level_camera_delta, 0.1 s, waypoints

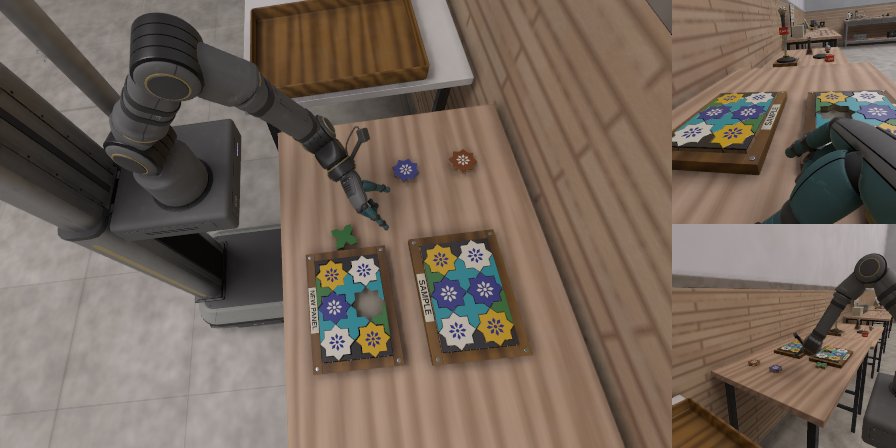R 53 673 333, 76 64 -8, -10 0 -100, 56, tips 12 -7 104, 12 85 105, 6 37 62. Base. Camera 1586, -8 91 40, 100 8 0

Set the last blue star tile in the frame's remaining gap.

R513500538501493499501t500500500i500500500m500500499
